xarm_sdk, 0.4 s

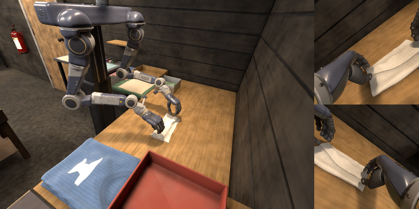R 411 -63 863, 17 14 -97, 98 11 19, 20, tips 15 29 125, 21 65 126, 4 64 126, -13 63 122, -27 65 109. L 434 134 862, 17 -14 -98, -98 10 -19, 20, tips 15 -29 124, 21 -64 125, 4 -64 125, -13 -63 121, -28 -65 109. Base. Camera 674 -651 1469, -36 75 -55, 89 46 5
right.set_servo_cartesian([410.6, -62.8, 863.1, 169.1, -6.9, 97.6])
right.set_gripper_position(175)
right.move_thumb(14.8, 29.5, 124.5)
right.move_index(21.0, 64.5, 125.6)
right.move_middle(4.2, 64.0, 125.7)
right.move_ring(-12.7, 62.9, 121.8)
right.move_little(-27.1, 65.2, 109.0)
left.set_servo_cartesian([433.5, 133.7, 862.3, -169.2, -6.9, -97.4])
left.set_gripper_position(175)
left.move_thumb(15.3, -29.0, 124.2)
left.move_index(21.2, -63.8, 125.1)
left.move_middle(4.0, -63.9, 124.9)
left.move_ring(-12.7, -63.3, 121.4)
left.move_little(-28.0, -65.1, 109.1)
base.move(0.0, 0.0, 0.0)

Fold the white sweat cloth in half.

right.set_servo_cartesian([399.5, -62.5, 842.2, 167.8, -6.8, 97.7])
right.set_gripper_position(145)
right.move_thumb(14.8, 30.9, 124.5)
right.move_index(21.0, 62.5, 125.4)
right.move_middle(4.2, 62.2, 125.5)
right.move_ring(-12.8, 62.8, 121.8)
right.move_little(-27.0, 65.8, 109.0)
left.set_servo_cartesian([424.8, 134.4, 842.3, -167.8, -6.7, -97.6])
left.set_gripper_position(99)
left.move_thumb(15.4, -37.7, 121.8)
left.move_index(20.7, -59.4, 123.9)
left.move_middle(4.0, -61.9, 124.2)
left.move_little(-27.9, -65.6, 109.1)
base.move(0.0, -0.1, 0.0)
